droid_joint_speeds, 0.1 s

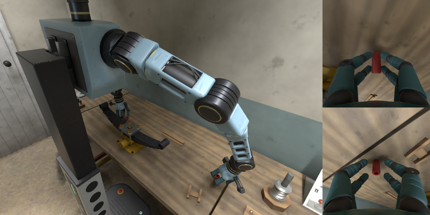R joints 38 73 -102 61 -30 32 -20, 303 -530 64, 17 25 -96, -82 57 1, 35, tips 19 -26 131, 19 26 131, -19 26 131, -19 -26 131. L joints 18 51 -70 98 -138 50 75, 317 209 47, 6 -15 -99, 92 40 0, 16, tips 19 16 131, 19 -16 131, -19 -17 131, -19 18 131. Torso joints 930. Base. Camera -245 -627 740, 64 56 -52, 66 -75 2

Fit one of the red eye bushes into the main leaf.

[0.00, 0.00, 0.00, 0.00, 0.00, 0.00, 0.00, 0.69, 0.000, 0.000, 0.000, 0.000, 0.000, 0.000, 0.000, 0.000, 0.000, 0.000, 0.000, 0.000, 0.03, 0.23, -0.11, -0.23, 1.16, -0.78, -1.36, 0.86, 0.000, 0.000, 0.000, 0.000, 0.000, 0.000, 0.000, 0.000, 0.000, 0.000, 0.000, 0.000, 0.000, 0.000, 0.000, 0.00]
